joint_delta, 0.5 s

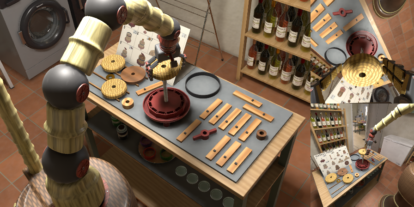R joints -22 20 32 81 20 37 -63, 627 302 276, 9 26 -96, -94 34 0, 128. Torso joints 410. Base. Camera -109 -673 1315, 40 58 -71, 78 -62 -7

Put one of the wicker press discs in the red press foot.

R501505506500509488490490
